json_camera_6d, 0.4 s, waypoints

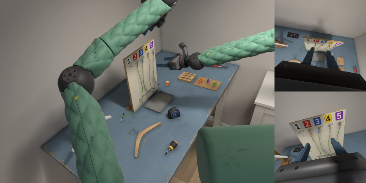R 144 -170 1113, -74 -9 66, 60 -54 60, 70. L 53 -306 980, -33 36 87, 68 -55 48, 40. Base. Camera 891, -13 -79 -60
{"right": {"position": [0.144, -0.170, 1.113], "rotation": [-0.301, -0.839, -0.452, 0.596, -0.536, 0.598], "gripper": 0.070}, "left": {"position": [0.053, -0.306, 0.980], "rotation": [-0.656, -0.752, 0.059, 0.679, -0.555, 0.481], "gripper": 0.040}, "base": [0.000, 0.000, 0.000]}

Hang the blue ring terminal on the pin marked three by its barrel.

{"right": {"position": [0.143, -0.170, 1.111], "rotation": [-0.301, -0.839, -0.453, 0.596, -0.537, 0.597], "gripper": 0.070}, "left": {"position": [0.053, -0.306, 0.980], "rotation": [-0.657, -0.752, 0.059, 0.679, -0.555, 0.481], "gripper": 0.040}, "base": [0.000, 0.000, 0.000]}
